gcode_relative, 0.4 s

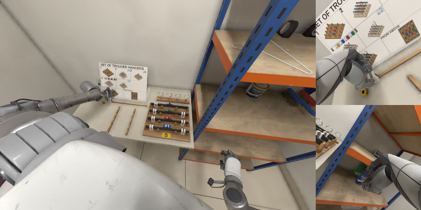R 447 -186 922, 49 5 -87, 87 7 49, 26, tips 15 30 134, 25 71 135, 6 72 136, -11 72 131. L 418 745 910, 0 0 -100, -91 -43 0, 32, tips 15 -27 135, 25 -74 135, 6 -75 135, -11 -43 71. Base. Head 33 51. Camera 117 43 1594, 53 34 -78, 55 -84 0

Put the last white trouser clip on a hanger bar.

T1 G91 G1 X0.0 Y0.0 Z0.0 A0.0 B0.0 C0.0 S25.7
T2 G91 G1 X-0.1 Y0.3 Z-13.2 A0.0 B-0.1 C-0.2 S31.7
